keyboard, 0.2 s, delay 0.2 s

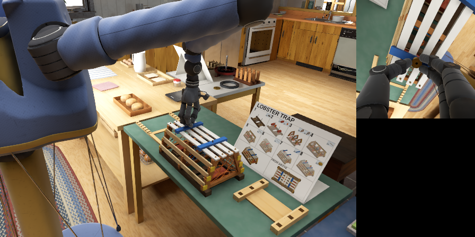R 66 594 1146, -1 100 -1, -57 -2 -82, 17, tips 0 -20 176, 15 18 177, -15 19 177. Camera 1575, 1 45 89, 100 -1 0

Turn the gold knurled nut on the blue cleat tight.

> s1 e21 x15
